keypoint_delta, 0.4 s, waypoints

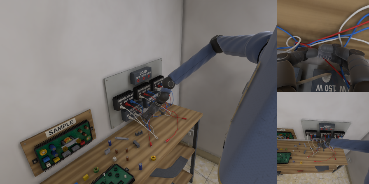R 28 709 1106, -45 83 33, -58 1 -81, 17, tips 0 -23 158, 15 4 158, -15 29 160. Base. Camera 750, -2 40 92, 100 6 0

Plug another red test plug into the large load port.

R495500488483496488501496512t500504498i500500500m500493498 B500500500
